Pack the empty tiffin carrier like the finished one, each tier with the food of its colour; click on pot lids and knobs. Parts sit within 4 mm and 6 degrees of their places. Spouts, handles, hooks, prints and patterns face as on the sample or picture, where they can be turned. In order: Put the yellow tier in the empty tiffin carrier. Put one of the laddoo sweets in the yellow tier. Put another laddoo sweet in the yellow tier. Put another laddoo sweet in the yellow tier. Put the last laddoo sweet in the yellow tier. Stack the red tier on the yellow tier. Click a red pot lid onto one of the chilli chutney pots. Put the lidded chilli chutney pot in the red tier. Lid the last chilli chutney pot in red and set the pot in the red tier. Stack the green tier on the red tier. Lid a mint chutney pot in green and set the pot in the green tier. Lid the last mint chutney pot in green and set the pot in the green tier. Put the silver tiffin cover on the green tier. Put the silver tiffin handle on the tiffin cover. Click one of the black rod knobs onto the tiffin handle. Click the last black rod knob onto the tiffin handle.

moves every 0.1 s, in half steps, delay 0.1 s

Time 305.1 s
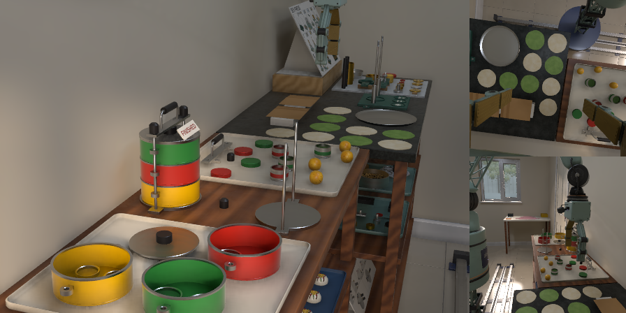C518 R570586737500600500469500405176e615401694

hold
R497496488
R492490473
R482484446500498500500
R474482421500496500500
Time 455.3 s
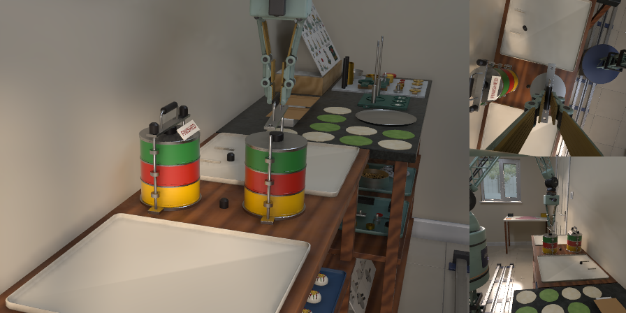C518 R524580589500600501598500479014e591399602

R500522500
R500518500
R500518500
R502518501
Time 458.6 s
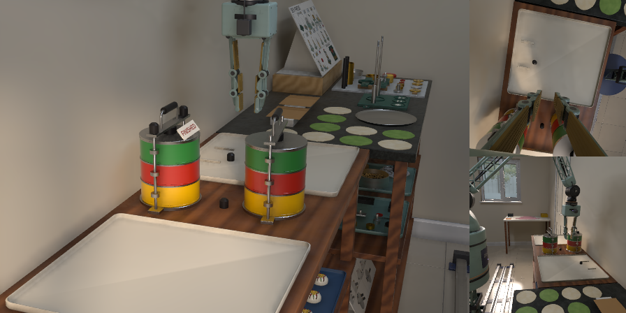C518 R509599644501600498596498472036e570417639

R471578581503504503500
R471578577505504504500
R471578570505504504500
R474576559
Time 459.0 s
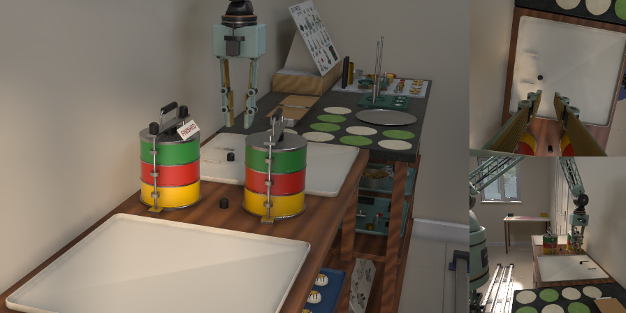C518 R502615661501600499595499470036e560431651

R481562544503502503500
R489546526
R493524510
hold
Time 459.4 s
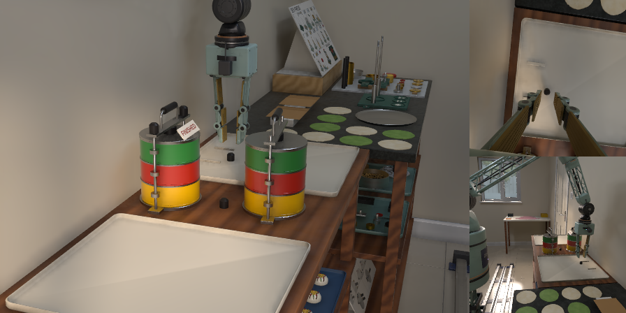C518 R499627669501600499595499469036e555440656

hold
hold
hold
hold
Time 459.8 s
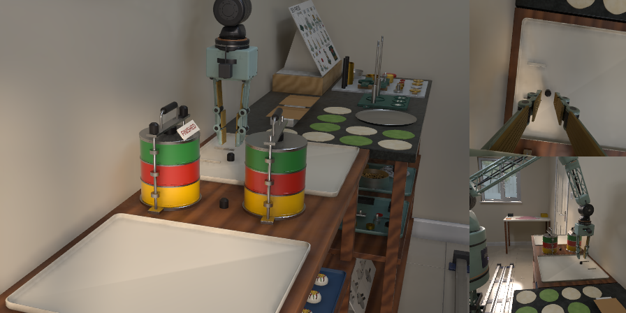C518 R499627669500600500595500469036e555439656

hold
R500520500
R502538501
R502548501
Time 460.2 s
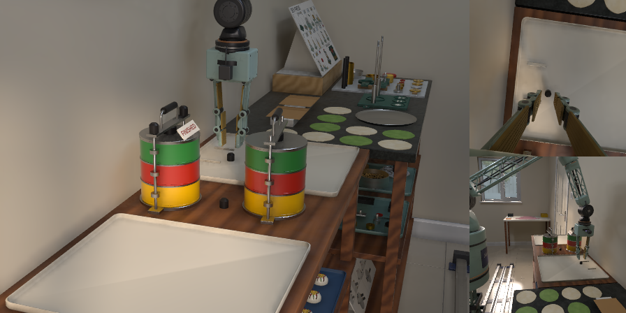C518 R499629669500600500595500469036e554440656

R500538500
R500524500
hold
hold
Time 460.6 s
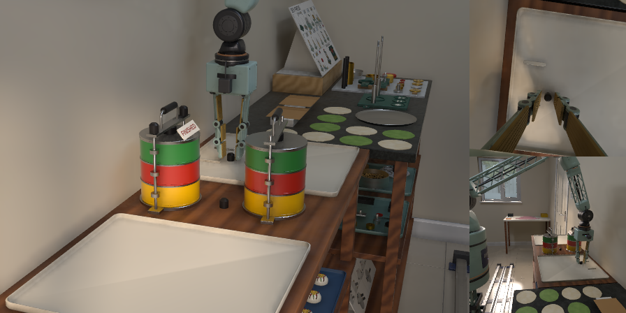C518 R499637669500600500595500469036e551447657

R500498500500500500476
hold
hold
hold
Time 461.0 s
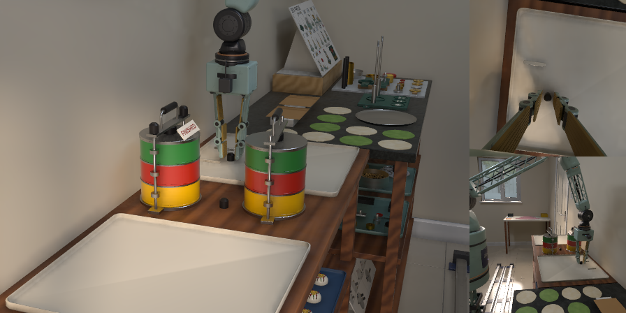C518 R499636669500600500595500469020e551447657

hold
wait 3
R502486495
R507470488
R517452471500498500500
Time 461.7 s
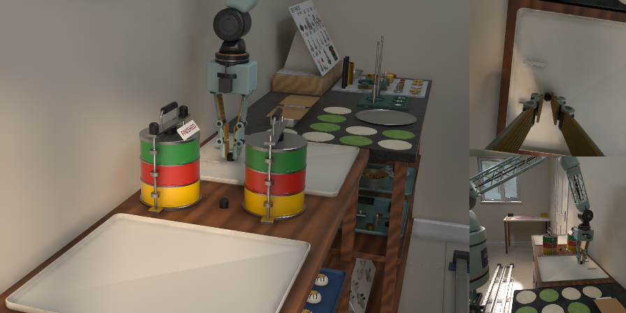C518 R499636669500600500595500469020e551446656

R527442455
R534434443501496498500
R539428436
R540430435499496497500
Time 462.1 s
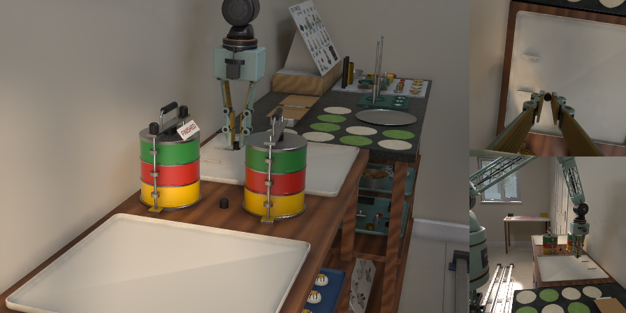C518 R504624661499600501595502470020e557434650

R541428433498494495500
R539430432498494495500
R539430432497496497500
R541430431497496497500
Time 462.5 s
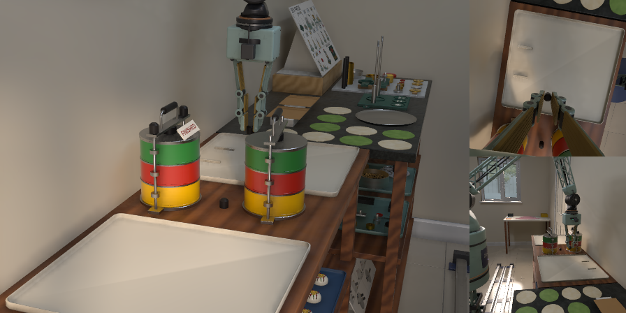C518 R513607645499600501597501474020e570416636

R543428432497496497500
R541430433497494497500
R541430433
R539434436497496497500
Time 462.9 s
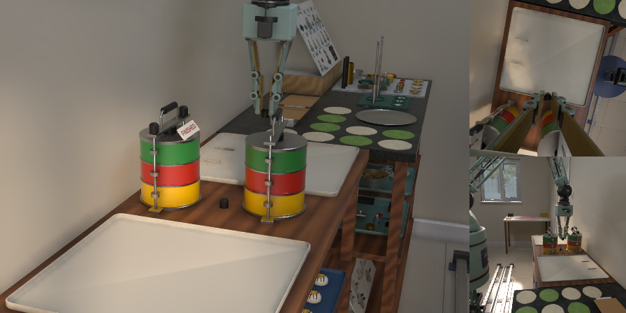C518 R521594633499600501597502477020e580406629

R537444442
R527460455
R518478469499498497500
R509492484499498497500
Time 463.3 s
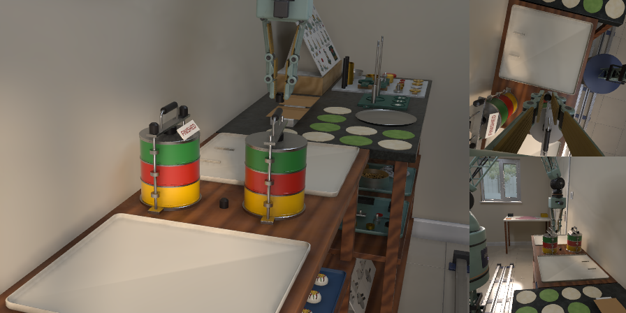C518 R529582620499600501598501478020e592396620

R502498495
hold
R499500502498500499500
R500500500
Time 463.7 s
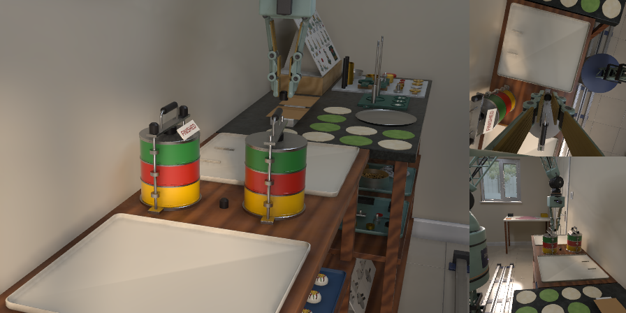C518 R530581619500600500598500479020e592396620

hold
hold
hold
hold
R498504486
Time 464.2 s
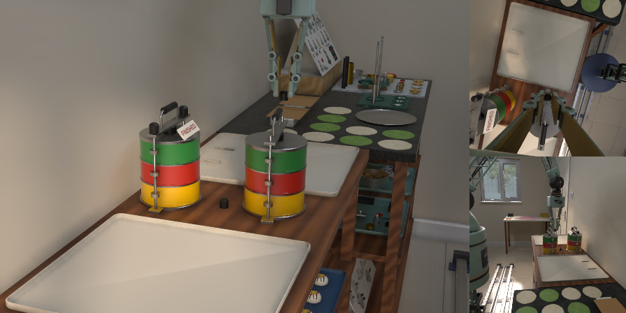C518 R530581619500600500598500479020e592396620

R496508470
R495514456
R496518455
R497526466
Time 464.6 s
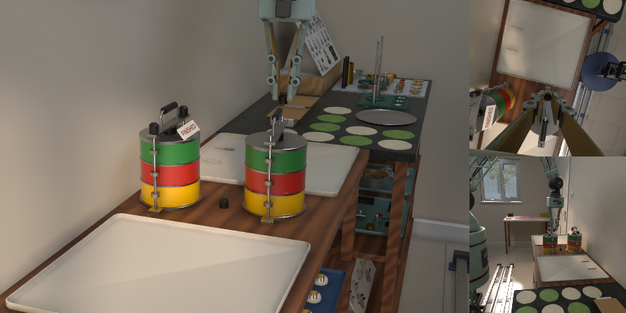C518 R529583613500600500598500479020e591398617

R499530482
R501526494
R501520498
R500516500
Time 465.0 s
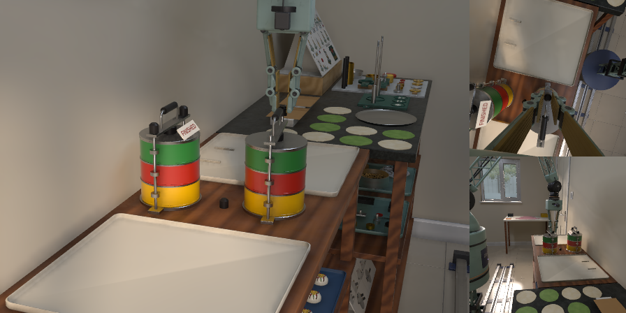C518 R529588608500600500598500479020e586401614

R500518500
R500518500
R500518500
hold
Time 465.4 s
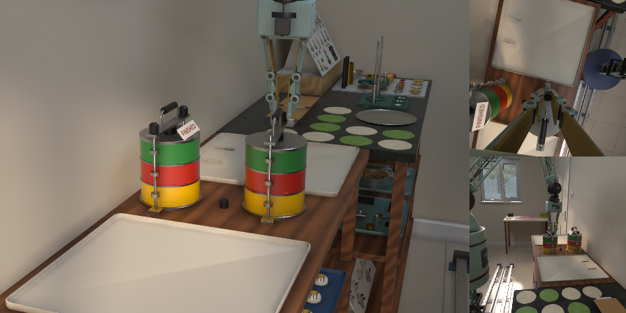C518 R529591609500600500598500479020e584403614

hold
R500512500
R501506498
R501502498
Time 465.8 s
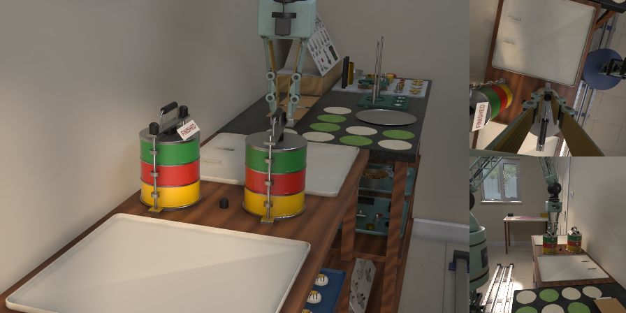C518 R529591609500600500598500479020e584403614

R501496498
hold
hold
R500500500
hold
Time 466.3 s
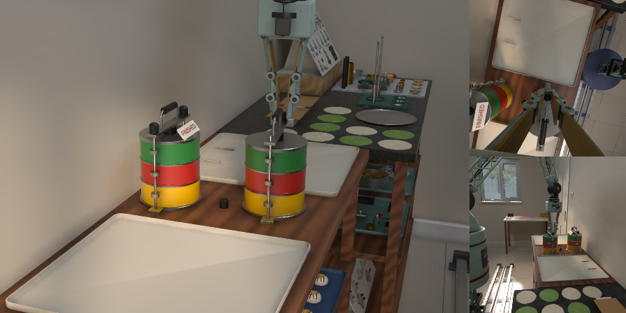C518 R529591609500600500598500479020e584402614

hold
hold
R500500500500500500511
hold
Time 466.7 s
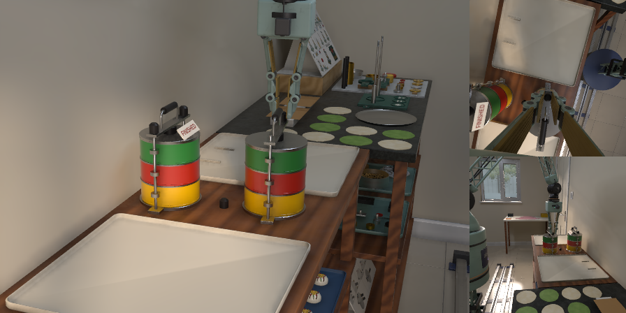C518 R529591609500600500598500479020e584402614

hold
hold
hold
hold
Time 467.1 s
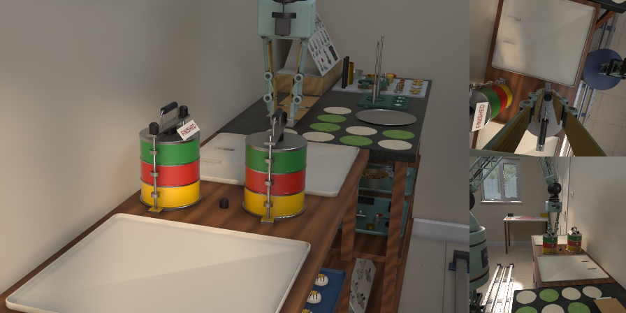C518 R529591609500600500598500479031e584403614

R498478499
R496454498500504500500
R491426496500514500500
R478416495500524500500
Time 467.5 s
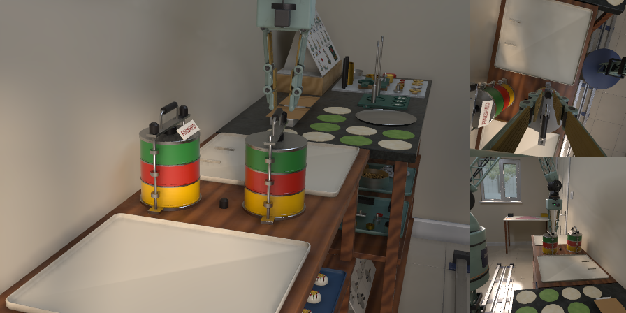C518 R528585609500600500597500477031e588400614

R461422489501528498500
R446442483501528498500
R430478476501528498500
R423508471500530500505
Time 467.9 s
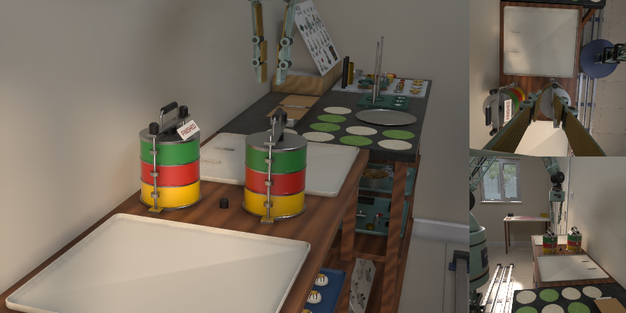C518 R518570605500600500590500456031e593396613

R422542463500534500500
R426568459499536502500
R437586459499538502500
R451596463500538504500
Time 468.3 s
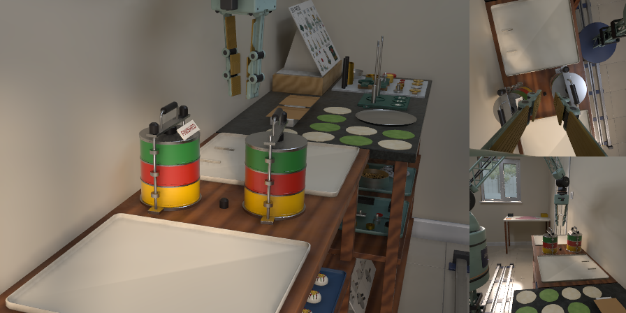C518 R504579598502600501578499437036e582405609

R464604467500534504500
R475610467498530505500
R481612474498518505500
R488612482498508504500
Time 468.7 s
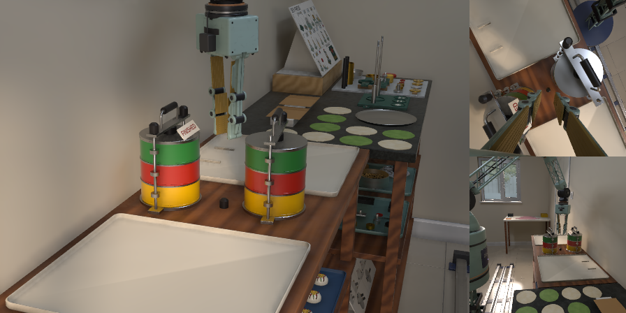C518 R497604591502600501561499420036e564424602

R495608487
R497602492
R500578496
R501554498
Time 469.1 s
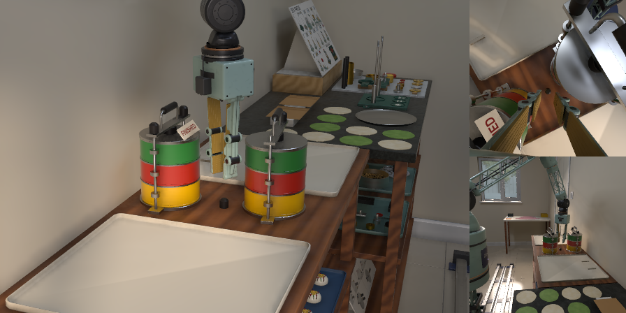C518 R496622589502600500560499420036e556435600

R501526498
hold
hold
R502500501
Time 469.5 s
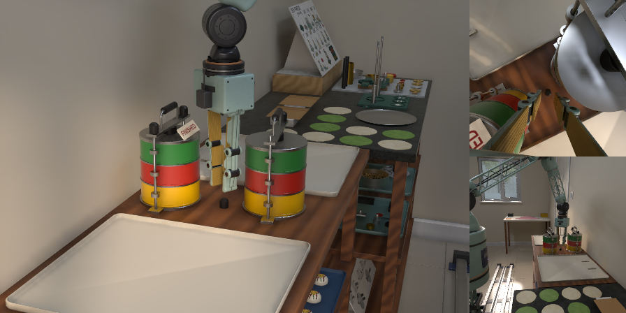C518 R496627588501600500560500420036e553440599

hold
hold
hold
R502520501
R504538502
